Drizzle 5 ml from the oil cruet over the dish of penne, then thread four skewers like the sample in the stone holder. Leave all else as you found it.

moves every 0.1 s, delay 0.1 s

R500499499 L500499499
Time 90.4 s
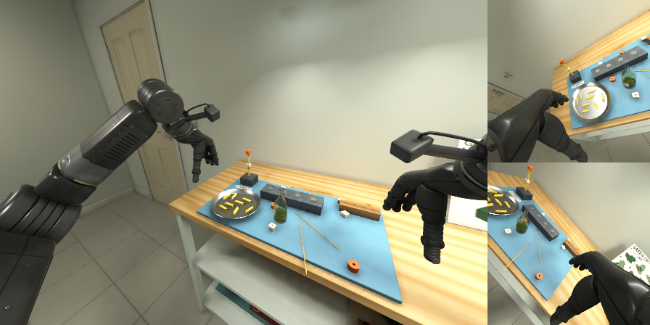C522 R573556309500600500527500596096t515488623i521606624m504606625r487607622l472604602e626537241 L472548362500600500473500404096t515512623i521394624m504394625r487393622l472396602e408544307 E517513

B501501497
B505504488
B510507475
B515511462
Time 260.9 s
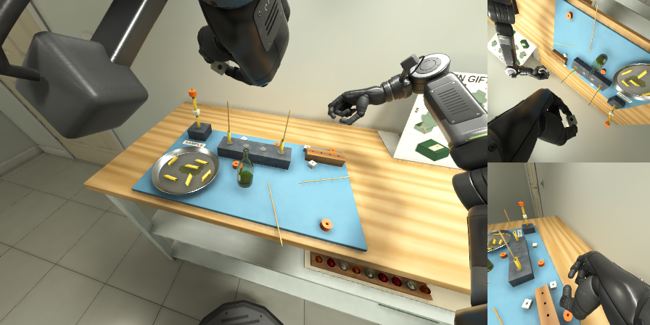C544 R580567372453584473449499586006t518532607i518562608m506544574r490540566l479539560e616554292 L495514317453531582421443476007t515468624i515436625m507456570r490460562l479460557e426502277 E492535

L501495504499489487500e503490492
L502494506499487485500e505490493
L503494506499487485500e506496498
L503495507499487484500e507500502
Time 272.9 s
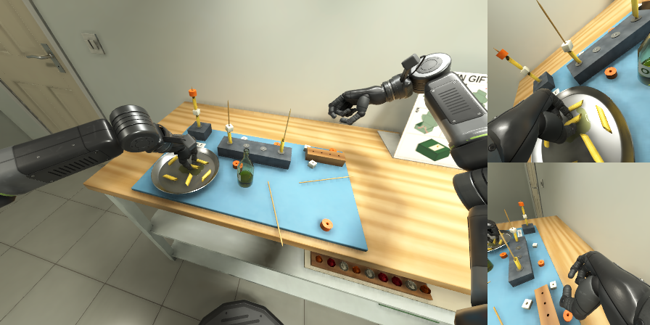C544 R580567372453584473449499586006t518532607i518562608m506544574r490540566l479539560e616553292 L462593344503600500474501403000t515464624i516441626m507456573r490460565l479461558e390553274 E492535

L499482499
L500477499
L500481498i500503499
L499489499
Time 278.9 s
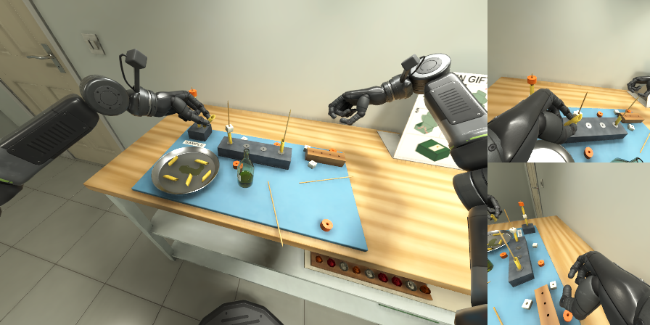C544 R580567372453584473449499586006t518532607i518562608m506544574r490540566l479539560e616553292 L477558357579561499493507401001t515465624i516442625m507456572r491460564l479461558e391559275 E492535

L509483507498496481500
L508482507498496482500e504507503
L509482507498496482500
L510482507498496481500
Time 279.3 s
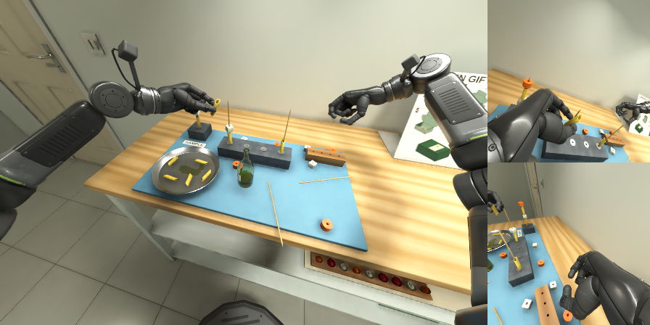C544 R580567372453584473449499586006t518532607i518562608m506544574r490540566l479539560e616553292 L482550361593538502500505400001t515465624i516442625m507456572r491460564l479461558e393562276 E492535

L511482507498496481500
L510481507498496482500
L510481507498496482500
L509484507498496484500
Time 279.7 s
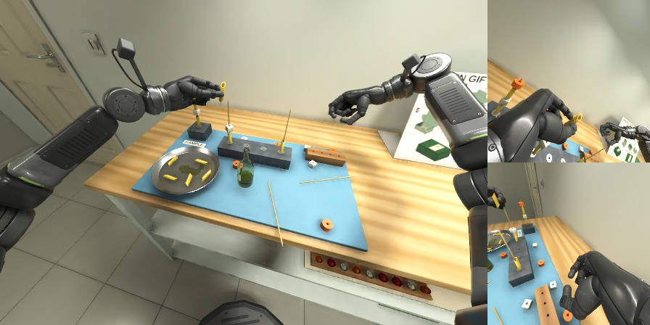C544 R580567372453584473449499586006t518532607i518562608m506544574r490540566l479539560e616553292 L487542364599512507507501400001t515465624i516442625m507456572r491460564l479461558e396566278 E492535

L507495504498497488500
L504505502499498492500
L502507500
hold
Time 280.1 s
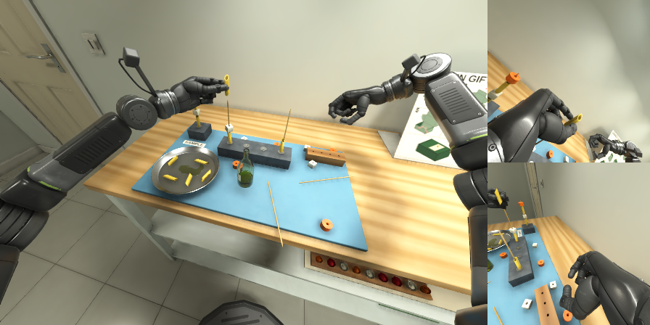C544 R580567372453584473449499586006t518532607i518562608m506544574r490540566l479539560e616553292 L490540367599497510510497401001t515465624i516442625m507456572r491460564l479461558e399569280 E492535

hold
hold
L498504498499500499500
L498509498
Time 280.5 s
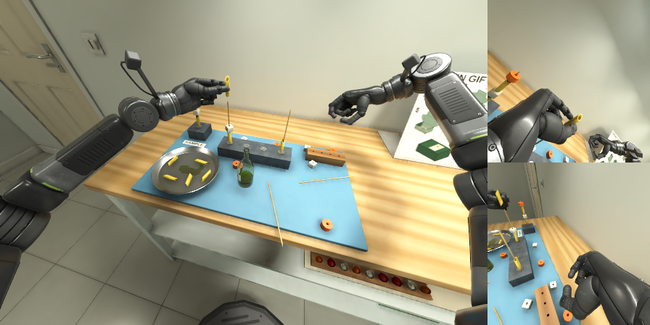C544 R580567372453584473449499586006t518532607i518562608m506544574r490540566l479539560e616553292 L490541367599496510510497401001t515465624i516442625m507456572r491460564l479461558e399570280 E492535

L498511499
L499509499
L499509498e500504499
L499511498e500505498
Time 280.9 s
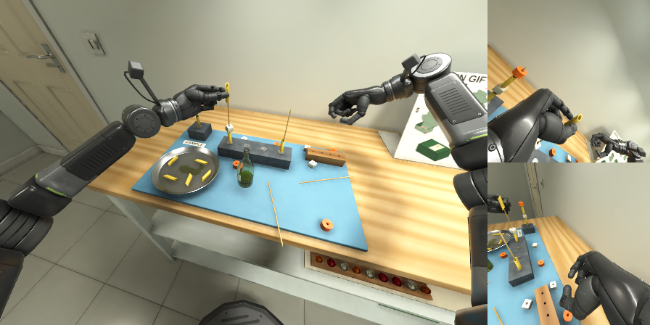C544 R580567372453584473449499586006t518532607i518562608m506544574r490540566l479539560e616553292 L490545367599496510510496401001t515465624i516442625m507456572r491460564l479461558e399572279 E492535

L499518498e501510497
L500524498e502516496
L500528498e503519496
L500528499e504520495
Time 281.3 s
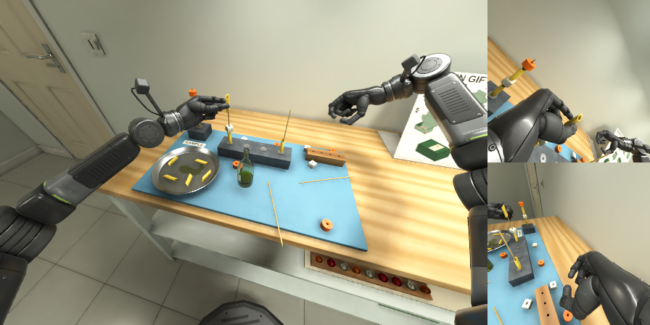C544 R580567372453584473449499586006t518532607i518562608m506544574r490540566l479539560e616553292 L490554367599496510510497401001t515465624i516442625m507456572r491460564l479461558e399576277 E492535

L499525499
L499521498
L499512498
hold
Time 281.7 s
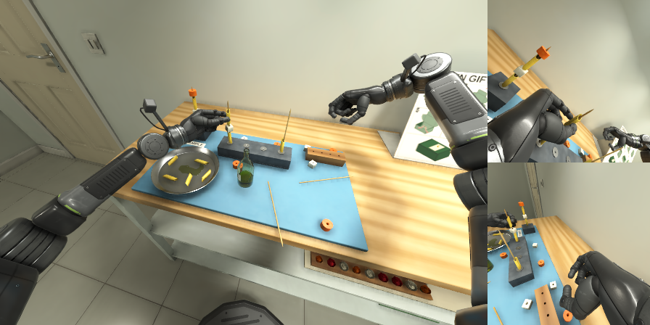C544 R580567372453584473449499586006t518532607i518562608m506544574r490540566l479539560e616553292 L490564366599496510510496401001t515465624i516442625m507456572r491460564l479461558e400584275 E492535

hold
hold
Rt500499501i499501502
Rt500492509i497509511
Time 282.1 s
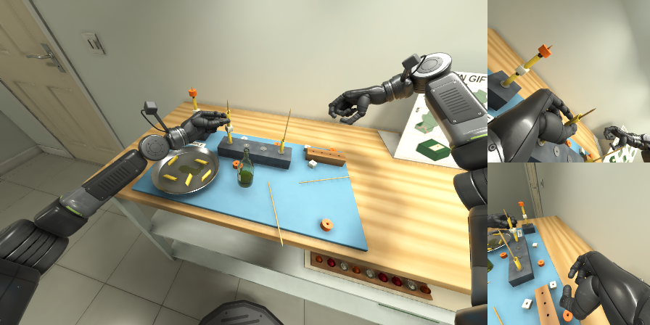C544 R580567372453584473449499586006t518532607i518562608m506544574r490540566l479539560e616553292 L490564367599496510510497401001t515465624i516442625m507456572r491460564l479461558e400585275 E492535

Rt501479517i497526517
Rt501465516i497535513
Rt499468508i500529504
Rt497477500i501517498
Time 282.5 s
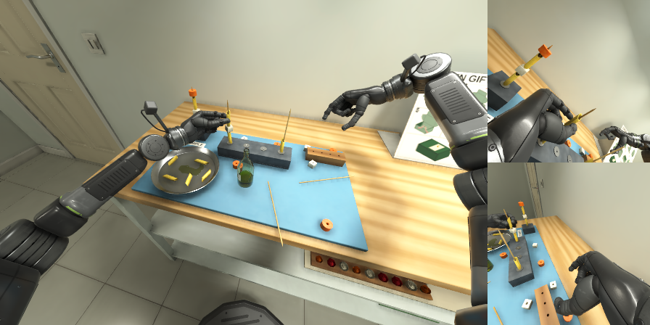C544 R580567372453584473449499586050t519504625i514595626m506544574r490540566l479539560e616553292 L490564367599496510510496401001t515465624i516442625m507456572r491460564l479461558e400585275 E492535

Rt497489497
hold
Rt499498499
hold
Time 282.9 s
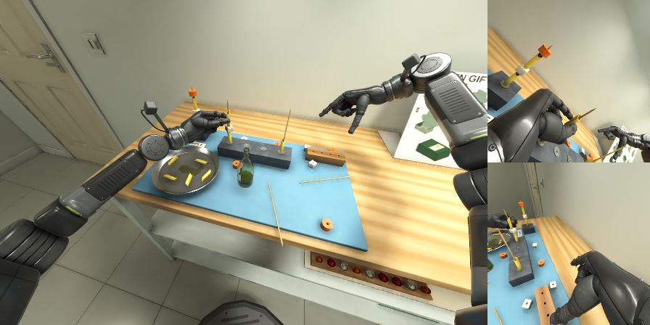C544 R580567372453584473449499586071t516489623i515605624m506544574r490540566l479539560e616553292 L490564367599496510510496401001t515465624i516442625m507456572r491460564l479461558e400585275 E492535

hold
hold
hold
hold
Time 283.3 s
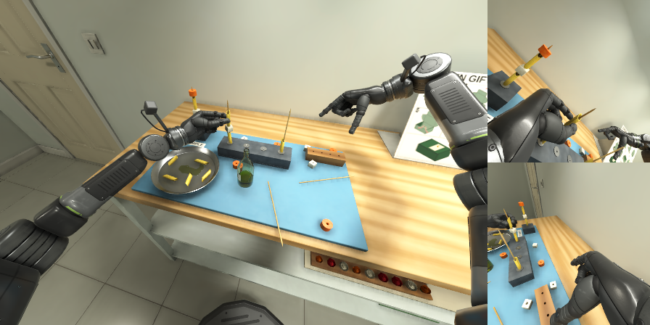C544 R580567372453584473449499586072t515488623i515605624m506544574r490540566l479539560e616553292 L490564367599496510510496401001t515465624i516442625m507456572r491460564l479461558e400585275 E492535

R495500499t500511502i500495502 L499499498t500499500i500501500
R492502500t500517502i500490502 L498499498t500499500i500501500
R488504500t500516501i500489501 L497499498t500501500i500499500
R486505501t500512500i500488500 L496499499t500502500i500498500
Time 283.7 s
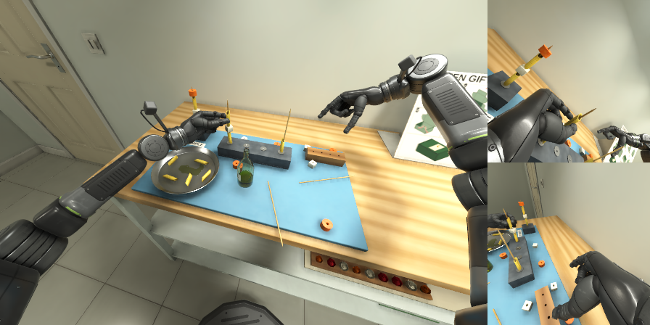C544 R578568372453584473449499586055t515500625i515597626m506544574r490540566l479539560e616554292 L489564366599496510510497401001t515465624i516441625m507457572r491460564l479461558e400585275 E492535

R484506501t500511500i500490500 L492499498t500503500i500497500
R482507501t500514500i500489500 L485499497t500504500i499496500
R480508502t500514500i500489500 L478498493503499501500m500500501r500500501l500500501
R478508502i500489500 L474496488507498502500t500503500i499497500
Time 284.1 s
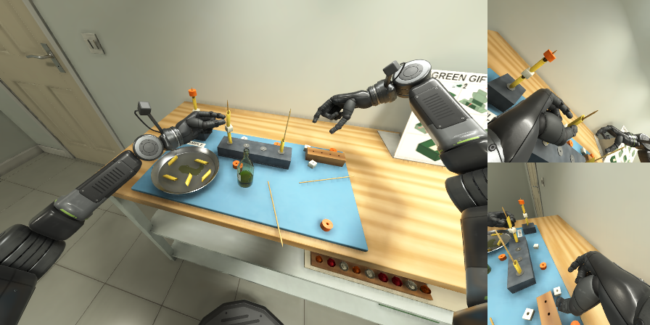C544 R571571373453584473449499586033t515515625i515584626m506544574r490540566l479539560e615556293 L485565366599496511510497401006t515469624i516438625m507457572r491460564l479461558e399586273 E492535

R477509502t500501500i500489500 L479494483512496505500m500500501r500500502
R477510502500500499500t500501500i500495500e494502506 L487492480515494506500t500501500m500500501l500500501
R477510503t500499500e493501506 L493491479517493507500
R477509503t501511498i501490498m500500499r500500499l500500499 L494492478518493507500
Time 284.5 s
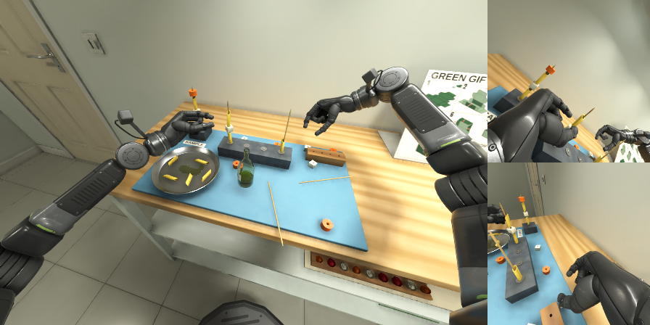C544 R562576374453584472449500586023t515521625i515573626m506544574r490540566l479539560e613558294 L478563360599501517517515403009t515471624i515436625m507456574r491460566l479461559e393587266 E492535

R477509502t500502500i500498500m500500501r499500500l500500499 L494491478518494507500
R478510502t500508498i500491498m500500499r500500499 L494492478518495507500
R478509502t499496501i499503501m500500501r500500501l500500501 L494492480518496507500
R478508502 L494493481518497508500
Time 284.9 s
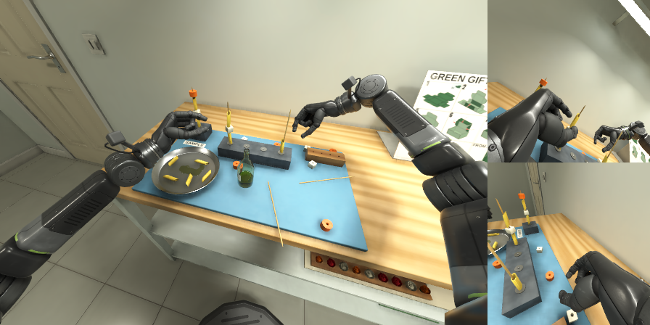C544 R553581376453584472449500586013t515527623i516566625m506544574r490540566l479539559e611560296 L475560352596506526522542412009t515471624i515436625m507456574r491460566l479461560e390591259 E492535

R481508502500500500500 L493495483518498508500e481477492
R483507502 L492495485518499508500e480470495
R486506502 L493496487518501509500e483468497
R488504501 L493498488518503509500
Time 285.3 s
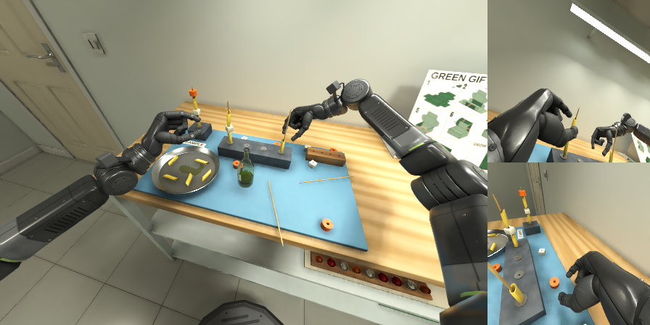C544 R545584377453584472449500586019t515523625i515570626m506544574r490540567l479539560e608562299 L472558346594510531517565426009t515471624i515436625m507456574r491460566l479461560e383584254 E492535

R490503500 L493499489517504510500
R492503500 L492500491516504510500
R496501500 L492500493516505511500
L492501494516506511500
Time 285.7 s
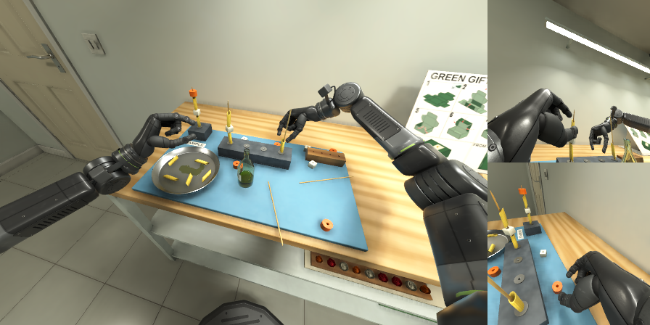C544 R542586378453584472449500586019t515523625i515570626m506544574r490540567l479539560e606563300 L469559342594516530503583444009t515471624i515436625m507456574r491460566l479461560e379573254 E492535

L492501494515507512500
L492501495515507512500
L492501496514508512500
L493502496513508513500
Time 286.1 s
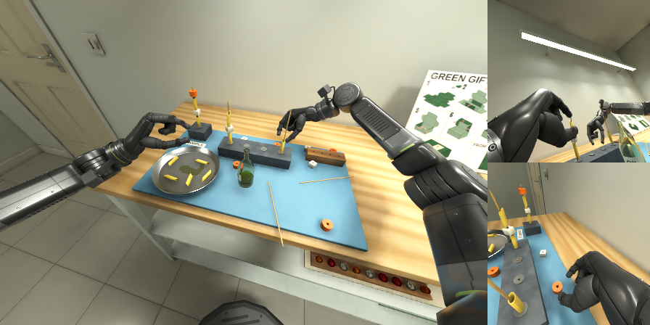C544 R542586378453584472449500586019t515523625i515570626m506544574r490540567l479539560e606563300 L465560340593527525483592464009t515471624i515436625m507456574r491460566l479461560e378566255 E492535

L493502497511509514500
L493502498511509514500
L493502500510510514500
L493503500509510515500
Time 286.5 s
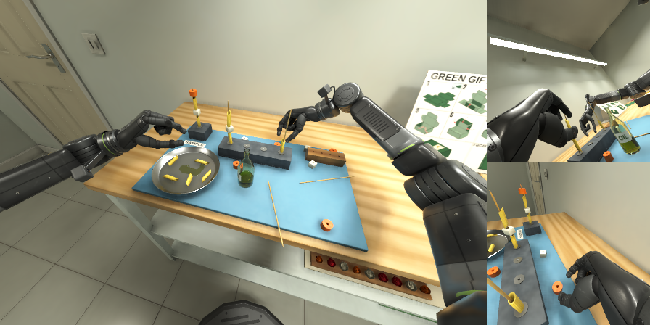C544 R542586378453584472449500586019t515523625i515570626m506544574r490540567l479539560e606563300 L462562339589541519462591483009t515471624i515436625m507456574r491460566l479461560e378560258 E492535

L493504500508510516500
L493505501507510516500
L493505502506510516500
L493505503506510516500
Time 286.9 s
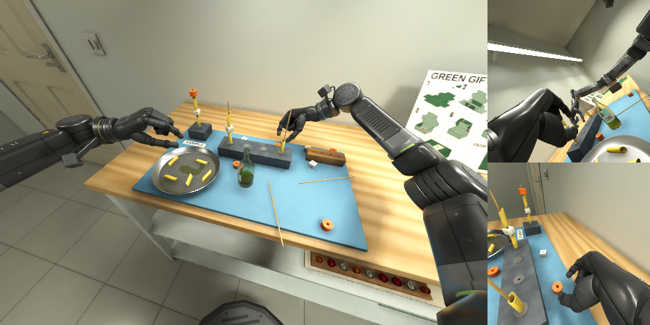C544 R542586378453584472449500586019t515523625i515570626m506544574r490540567l479539560e606563300 L459565339580559512441581499009t515471624i515436625m507456574r491460566l479461560e381554263 E492535

L493506504505509517500
L494507504504509518500
L494508505503509518500
L494508506502509518500
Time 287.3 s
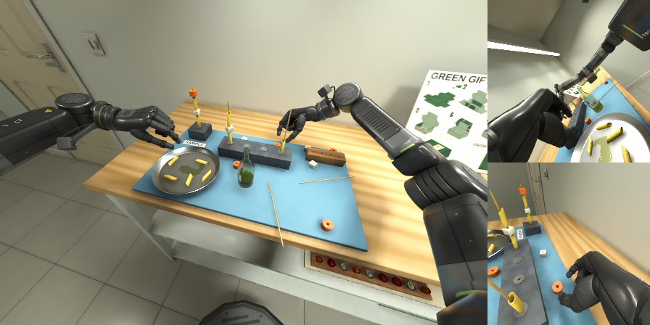C544 R542586378453584472449500586019t515523625i515570626m506544574r490540567l479539560e606563300 L455569341564576507424563513009t515471624i515436625m507456574r491460566l479461560e386547269 E492535

L493509508501508519500e523482520
L494510508500507519500e524483519
L494511509499507519500e527487519
L494512509499507519500e530489522
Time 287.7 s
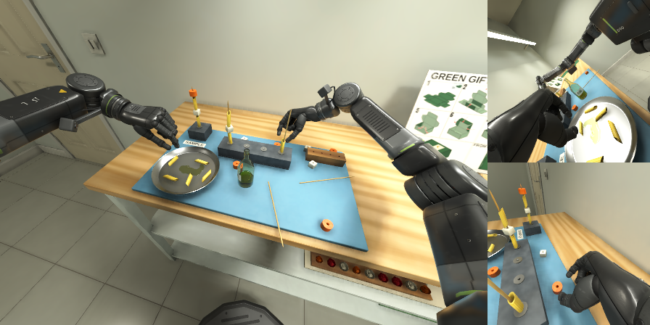C544 R542586377453584472449500586019t515523625i515570626m506544574r490540567l479539560e606563300 L451574344543591501412541523009t515471624i515436625m507456574r491460566l479461560e395541277 E492535

L494511510499506519500
L495511509499506519500
L495511508499506518500
L495511508499506517500
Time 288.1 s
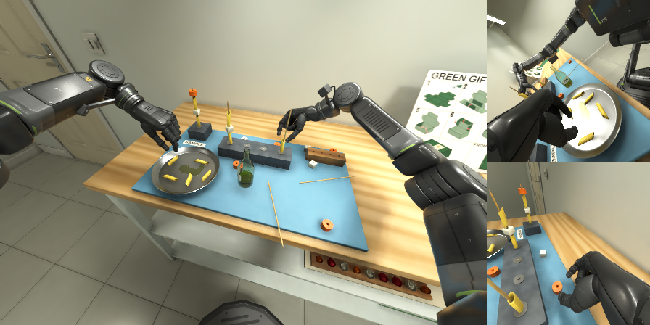C544 R542586377453584472449500586019t515523625i515570626m506544574r490540567l479539560e606563300 L448580348516599496406517531009t515471624i515436625m507456574r491460566l479461560e407536285 E492535

L495509506499505514500
L497507504499503510500
L498503501500501506500
L499500499
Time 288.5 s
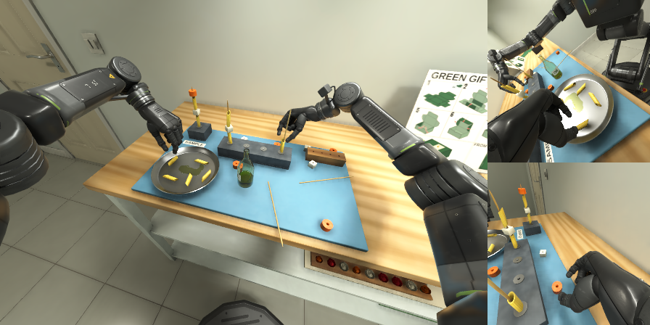C544 R542586377453584472449500586019t515523625i515570626m506544574r490540567l479539560e605563299 L446584351498600494407501536009t515471624i515436625m507456574r491460566l479461560e417536290 E492535

hold
hold
hold
R494508496
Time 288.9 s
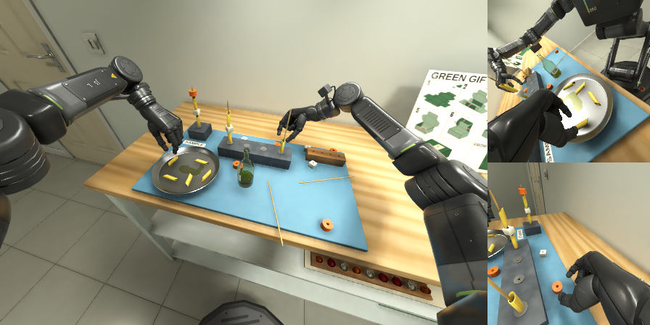C544 R542586377453584472449500586019t515523625i515570626m506544574r490540567l479539560e606563300 L445584351497600494407500536009t515471624i515436625m507456574r491460566l479461560e418536291 E492535

R489516493
R488520491
R490516493e501505498
R493509495
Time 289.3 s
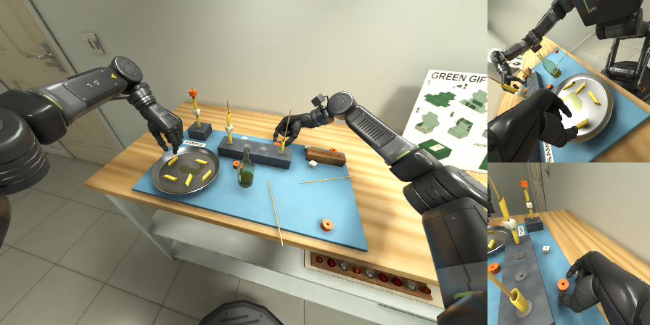C544 R538593375453584472449500586019t515523625i515571626m506544574r490540567l479539560e606566299 L445584351497600494407500536009t515471624i515436625m507456574r491460566l479461560e418536291 E492535

R497502498
hold
hold
hold
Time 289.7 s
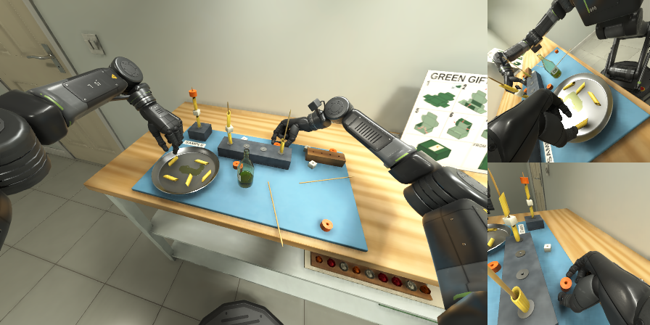C544 R537594375453584472449500586019t515522625i515571626m506544574r490540567l479539560e607566298 L445584351497600494407500536009t515471624i515436625m507456574r491460566l479461560e418536291 E492535

Rt500507500i500494500
hold
Ri500493500
Rt499507499i500493499
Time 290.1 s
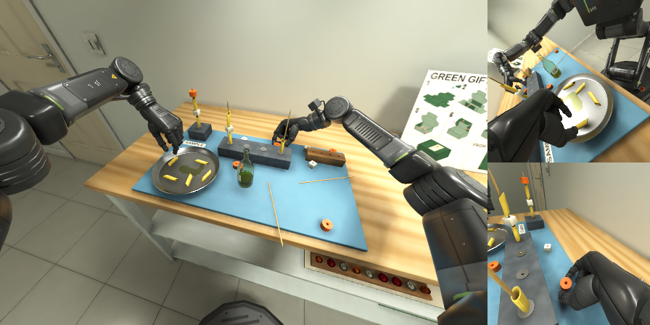C544 R537594375453584472449500586013t516527625i515566626m506544574r490540567l479539560e606566298 L445584351497600494407500536009t515471624i515436625m507456574r491460566l479461560e418536291 E492535

Rt499506499i500493499
Rt500505498m500500499r500500499l500500499
R500496498i501495499m500500497r500500497l500500498
R500490498t500504499l501500497
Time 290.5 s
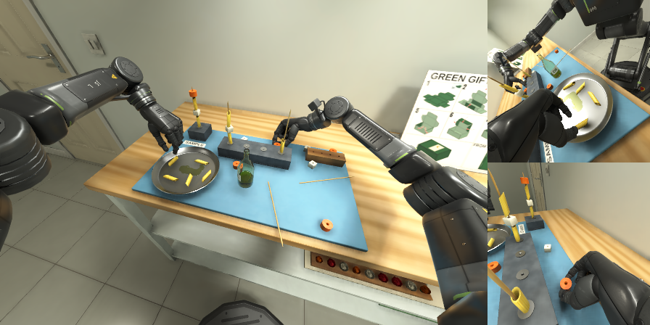C544 R537594375453584472449500586010t516528625i515564626m506544574r490540566l478539560e607566298 L445584351497600494407500536009t515471624i515436625m507456574r491460566l479461560e418536291 E492535

R499484499m500500497r500500497
R499481499
R499484499m500500498r500501498l500501498 L499499498
R499490499
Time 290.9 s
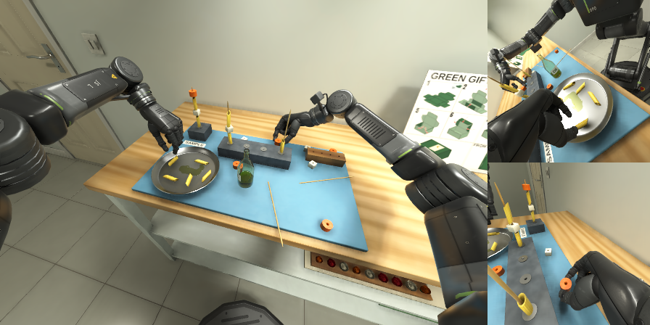C544 R537589375453584472449500586011t515528625i515563626m506544571r490540563l479539557e607564299 L445584351497600494407500536009t515471624i515436625m507456574r491460566l479461560e418536291 E492535

hold
hold
hold
R492490497
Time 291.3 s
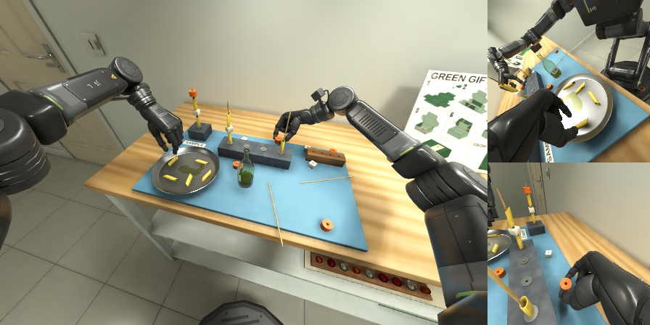C544 R537587375453584472449500586011t515528625i515563626m506544570r490541562l479540556e606564299 L445584351497600494407500536009t515471624i515436625m507456574r491460566l479461560e418536291 E492535

R483481496
R473470494500501500500
R467464493500502500500
R463460493500502500500
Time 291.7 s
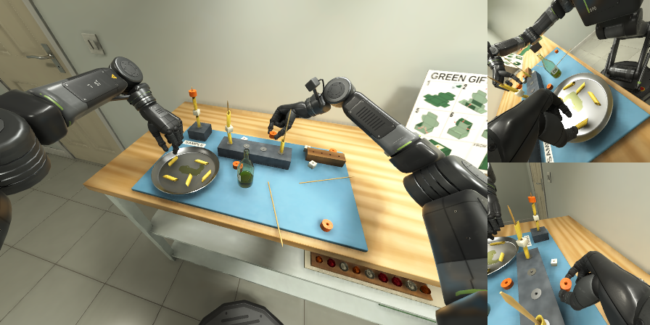C544 R529579373453584473450500587011t515528625i515563626m506544570r490541562l479540556e604561301 L445584351497600494407500536009t515471624i515436625m507456574r491460566l479461560e418536291 E492535

R463459493500502500500e482478512
R463458493500502500500e480476512
R462457492501502500500e477476512
R462458493501502500500e474477511
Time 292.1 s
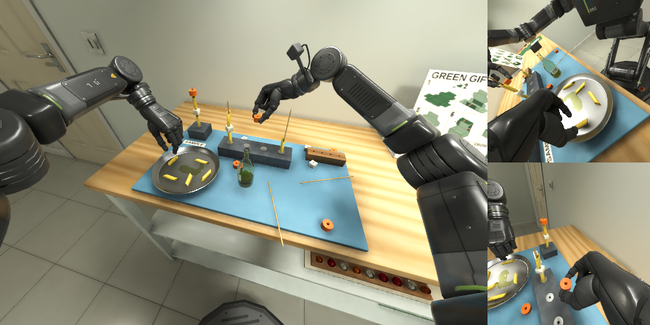C544 R514562370452584474452500588011t515528625i515563626m506544570r490541562l479540556e597552305 L445584351497600494407500536009t515471624i515436625m507456574r491460566l479461560e418536291 E492535

R462458493500502501500e472474510
R464460493500502501500e471475509
R468465493500502500500
R475480494
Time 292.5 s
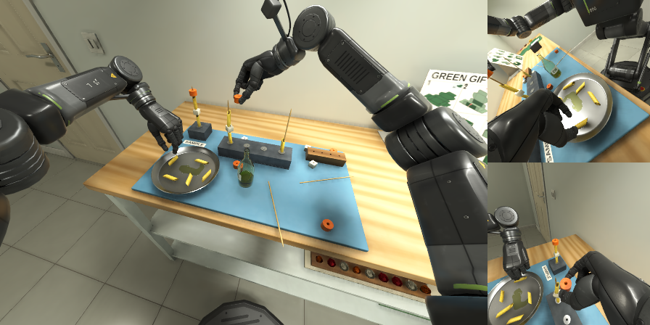C544 R499545368451584476455500589011t515528625i515563626m506544570r490541562l479540556e587541309 L445584351497600494407500536009t515471624i515436625m507456574r491460566l479461560e418536291 E492535

R484495496
R493502498
hold
hold
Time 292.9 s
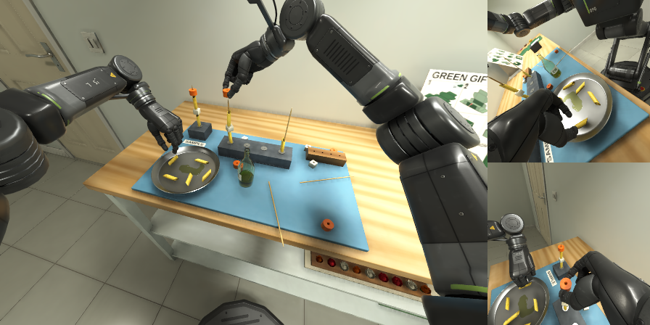C544 R493543367451584476456500590011t515528625i515563626m506544570r490541562l479540556e581538310 L445584351497600494407500536009t515471624i515436625m507456574r491460566l479461560e418536291 E492535

hold
hold
hold
hold
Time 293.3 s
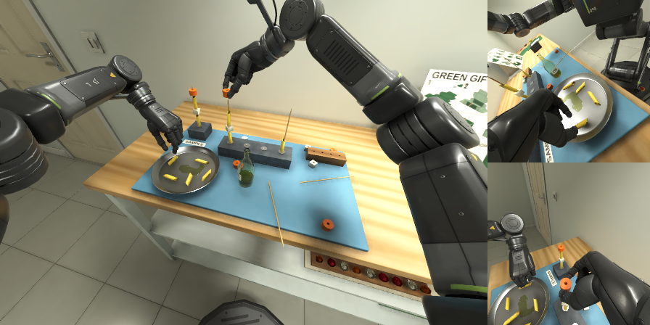C544 R493543367451584476456500590011t515528625i515563626m506544570r490541562l479540556e581538310 L445584351497600494407500536009t515471624i515436625m507456574r491460566l479461560e418536291 E492535

R501499499
hold
hold
hold
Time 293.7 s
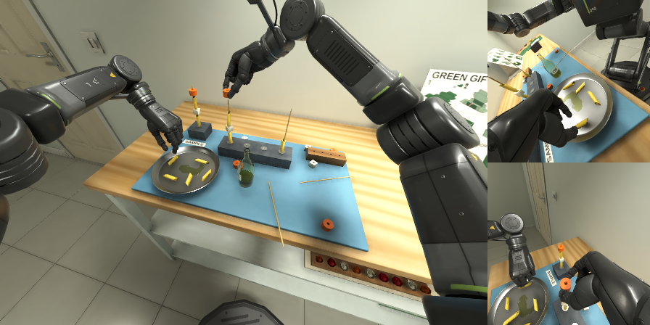C544 R493543367451584476456500590011t515528625i515563626m506544570r490541562l479540556e581538310 L445584351497600494407500536009t515471624i515436625m507456574r491460566l479461560e418536291 E492535

R500504499
R500510499
R500514499
R500515499
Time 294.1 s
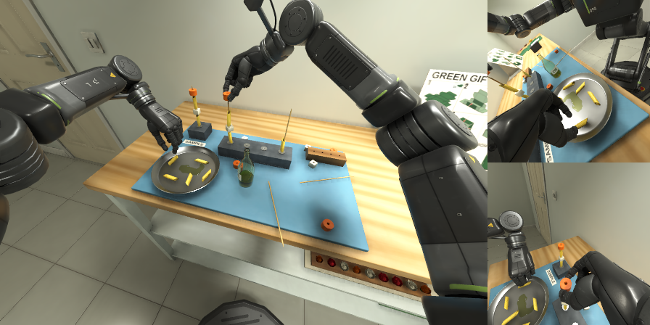C544 R493546367451584476456500590011t515528625i515563626m506544570r490541562l479540556e582539310 L445584351497600494407500536009t515471624i515436625m507456574r491460566l479461560e418536291 E492535

R500518499t501505499m500500499
R501520499
R501514499
hold
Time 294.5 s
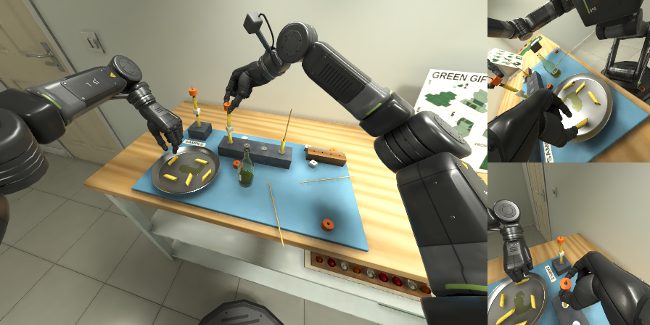C544 R493554367451584476456500590011t516528625i515563626m506544569r490541562l479540556e584544310 L445584351497600494407500536009t515471624i515436625m507456574r491460566l479461560e418536291 E492535

hold
hold
R500498499t500502499i500498499
R501497499t499500500i500499500
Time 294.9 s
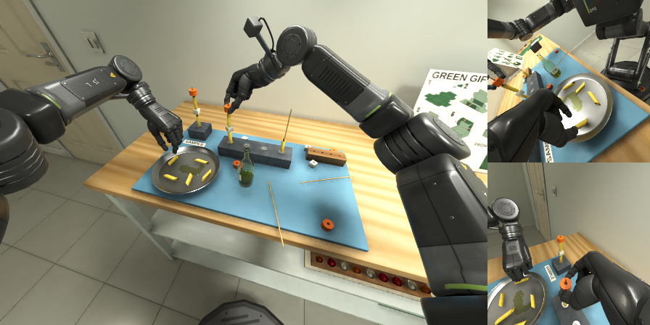C544 R493554367451584476456500590011t516528625i515563626m506544569r490541562l479540556e584545310 L445584351497600494407500536009t515471624i515436625m507456574r491460566l479461560e418536291 E492535

R501497499t500499500i500501500
R502496499t500498500i500502500
R503494500t501498500i500503500
R506490502t501497500i500503500
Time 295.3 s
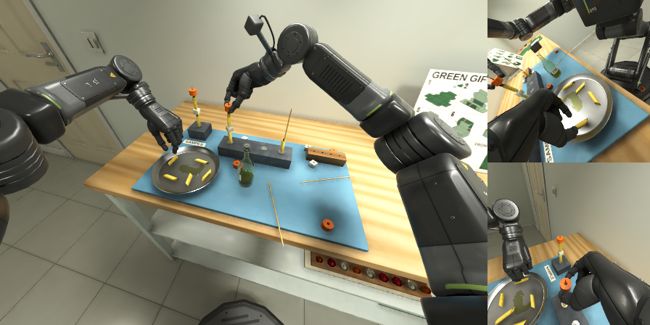C544 R493553367451584476456500590014t516526625i516565626m506544569r490541562l479540556e584544310 L445584351497600494407500536009t515471624i515436625m507456574r491460566l479461560e418536290 E492535

R511490507501498500500t500495500i500507500m500500502r500500502l500500501
R516494511502495499500t499498500i499505500l500500502
R517514516503490496500m500500502l500499503
R514535518504486495500m500500502r500500502e489513504
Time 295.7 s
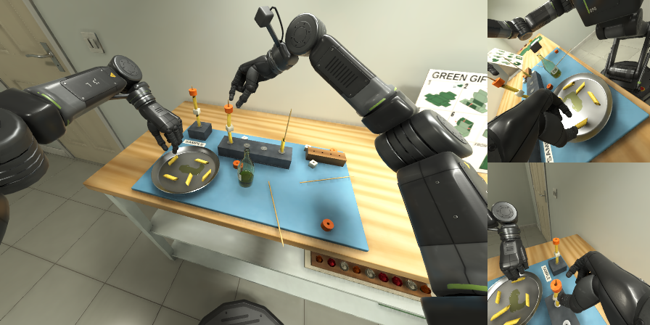C544 R499551371453585475451499587020t516522625i515571626m506544571r490541563l478540557e584543311 L445584351497600494407500536009t515471624i515436625m507456574r491460566l479461560e418536291 E492535

R512548519504484494500m500500502e484517505
R511548519505484494500i500499499m500500502r500500502l500500501e479516506
R511546517505484495500m500500502e475516507
R510542515505485495500e472511506
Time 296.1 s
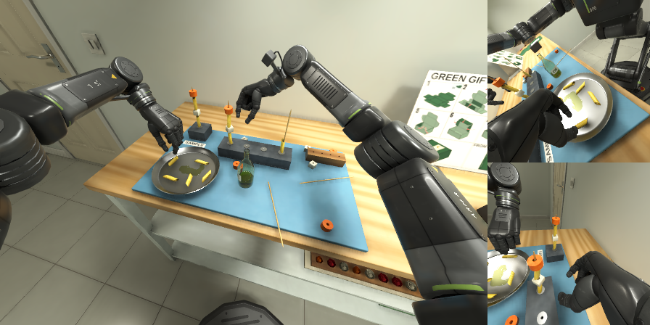C544 R504571380467590471433499574020t515522625i515571626m506544573r490541565l478539559e577550313 L445584351497600494407500536009t515471624i515436625m507456574r491460566l479461560e418536291 E492535

R508534512504488496500e472506505
R506523509503492497500r500499500
R504512504502496498500
R501503500501498499500
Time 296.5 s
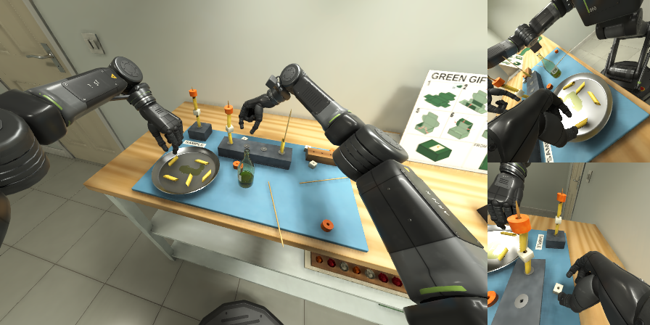C544 R508584385476592471422499563019t515522625i515571625m506544574r490540566l478539559e568553314 L445584351497600494407500536009t515471624i515436625m507456574r491460566l479461560e418536291 E492535

hold
hold
hold
hold
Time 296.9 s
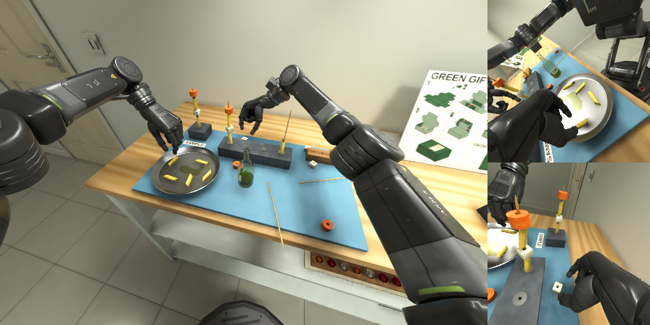C544 R508585385476593471421499562019t515522625i515571625m506544574r490540566l478539559e566553314 L445584351497600494407500536009t515471624i515436625m507456574r491460566l479461560e418536291 E492535

hold
R500498497
hold
hold
